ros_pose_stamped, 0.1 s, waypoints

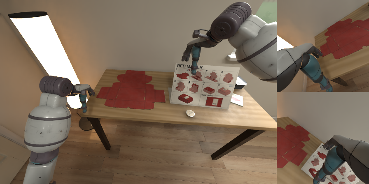R 751 -281 1120, 1 0 -100, 100 1 1, 119, tips 21 -14 152, 30 130 154, 6 130 155. L 670 316 906, 0 0 -100, -100 0 0, 119, tips 21 14 152, 30 -130 154, 6 -130 154. Base. Head 0 43. Camera 214 0 1412, 73 0 -68, 0 -100 0
right_pose: {position: {x: 0.7514, y: -0.2813, z: 1.1196}, orientation: {x: 0.705, y: 0.709, z: 0.004, w: 0.001}}
right_gripper: {position: 0.1190}
right_thumb: {thumb_x: 0.0213, thumb_y: -0.0136, thumb_z: 0.1519}
right_index: {index_x: 0.0299, index_y: 0.1296, index_z: 0.1536}
right_middle: {middle_x: 0.0058, middle_y: 0.1303, middle_z: 0.1545}
left_pose: {position: {x: 0.6700, y: 0.3164, z: 0.9057}, orientation: {x: 0.707, y: -0.707, z: 0.000, w: 0.000}}
left_gripper: {position: 0.1190}
left_thumb: {thumb_x: 0.0214, thumb_y: 0.0135, thumb_z: 0.1519}
left_index: {index_x: 0.0300, index_y: -0.1296, index_z: 0.1536}
left_middle: {middle_x: 0.0058, middle_y: -0.1301, middle_z: 0.1545}
base: {forward: 0.0000, left: 0.0000, turn_left: 0.000}
head: {pan: 0.000, tilt: 0.751}

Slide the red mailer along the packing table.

right_pose: {position: {x: 0.7514, y: -0.2811, z: 1.1195}, orientation: {x: 0.700, y: 0.715, z: 0.004, w: 0.004}}
right_thumb: {thumb_x: 0.0212, thumb_y: -0.0135, thumb_z: 0.1519}
left_pose: {position: {x: 0.6699, y: 0.3166, z: 0.9055}, orientation: {x: 0.707, y: -0.707, z: -0.001, w: 0.000}}
base: {forward: -0.0078, left: 0.0380, turn_left: -0.016}
head: {pan: 0.008, tilt: 0.763}
